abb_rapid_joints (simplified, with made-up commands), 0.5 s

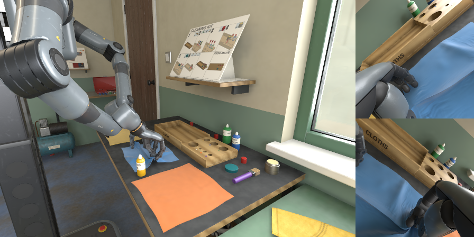R joints -15 54 -52 110 -25 -45 87, 343 -229 39, -1 1 -100, 100 -7 -1, 0, tips 13 54 117, 23 44 122, 6 61 123, -13 52 121. L joints 67 9 -116 86 -159 67 -57, 362 -51 16, 1 0 -100, -100 8 -1, 71, tips 16 -4 124, 28 -91 125, 6 -92 124, -16 -88 121. Torso joints 847. Camera 37 -895 417, 52 80 -29, 84 -55 -1
T_ROB_R: MoveAbsJ [-15.3,53.8,-52.2,109.6,-25.5,-44.6,86.5], v10, fine, tool0;
T_ROB_R: g_MoveTo 0.0;
T_ROB_R: Set_thumb [12.7,53.8,116.8];
T_ROB_R: Set_index [23.3,44.3,122.1];
T_ROB_R: Set_middle [5.6,61.1,122.6];
T_ROB_R: Set_ring [-13.0,52.2,121.0];
T_ROB_L: MoveAbsJ [66.7,9.0,-115.6,85.6,-158.5,66.6,-56.5], v10, fine, tool0;
T_ROB_L: g_MoveTo 71.0;
T_ROB_L: Set_thumb [16.4,-3.7,123.7];
T_ROB_L: Set_index [27.6,-90.5,125.0];
T_ROB_L: Set_middle [5.6,-91.9,124.0];
T_ROB_L: Set_ring [-16.3,-88.2,120.9];
Set_torso [847.3];

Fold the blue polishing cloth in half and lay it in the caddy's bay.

T_ROB_R: MoveAbsJ [-15.4,53.8,-52.2,109.7,-25.6,-44.6,86.6], v10, fine, tool0;
T_ROB_R: Set_thumb [21.0,74.4,103.9];
T_ROB_R: Set_index [21.5,28.6,112.8];
T_ROB_R: Set_middle [5.6,54.8,120.0];
T_ROB_R: Set_ring [-13.2,52.0,121.0];
T_ROB_L: MoveAbsJ [66.5,9.0,-115.7,85.4,-158.6,66.4,-56.5], v10, fine, tool0;
T_ROB_L: g_MoveTo 0.0;
T_ROB_L: Set_thumb [20.8,-57.7,111.0];
T_ROB_L: Set_index [24.3,-52.3,118.7];
T_ROB_L: Set_middle [5.6,-62.7,121.3];
T_ROB_L: Set_ring [-15.0,-72.8,120.9];
